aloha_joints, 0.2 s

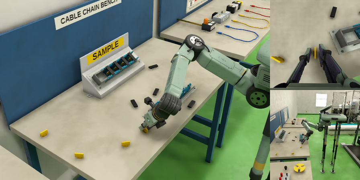R joints -15 114 -95 110 -96 99 128, 520 424 37, 57 -6 -82, -11 -99 0, 24. Torso joints 602. Base. Camera -205 1179 930, 60 -57 -56, -69 -72 0
[-0.260, 1.997, -1.666, 1.917, -1.674, 1.727, 2.241, 0.20, 0.602, 0.000, 0.000, 0.000]

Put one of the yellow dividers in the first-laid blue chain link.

[-0.261, 1.994, -1.672, 1.919, -1.680, 1.723, 2.245, 0.20, 0.602, 0.000, 0.000, 0.000]
